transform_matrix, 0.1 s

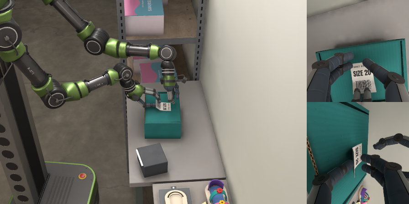R 614 79 134, 85 7 -51, 50 12 86, 14, tips 0 -17 146, 12 14 147, -12 14 147. L 700 86 154, 23 4 -97, -15 -99 -7, 18, tips 0 18 146, 12 -17 146, -12 -17 147. Base. Camera 747 -1427 1438, -7 75 -65, 100 10 0
right matrix: -0.125 0.504 0.855 0.614 0.990 0.124 0.072 0.079 -0.070 0.855 -0.514 0.134; gripper: 0.014; thumb: 0.000 -0.017 0.146; index: 0.012 0.014 0.147; middle: -0.012 0.014 0.147
left matrix: 0.963 -0.148 0.227 0.700 -0.161 -0.986 0.038 0.086 0.218 -0.073 -0.973 0.154; gripper: 0.018; thumb: 0.000 0.018 0.146; index: 0.012 -0.017 0.146; middle: -0.012 -0.017 0.147
base: 0.000 0.000 0.000

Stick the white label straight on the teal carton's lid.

right matrix: -0.125 0.502 0.856 0.614 0.990 0.124 0.072 0.079 -0.070 0.856 -0.513 0.134; gripper: 0.013; thumb: 0.000 -0.016 0.146; index: 0.012 0.015 0.147
left matrix: 0.963 -0.148 0.227 0.700 -0.161 -0.986 0.039 0.086 0.218 -0.074 -0.973 0.154; thumb: 0.000 0.019 0.146; middle: -0.012 -0.017 0.146
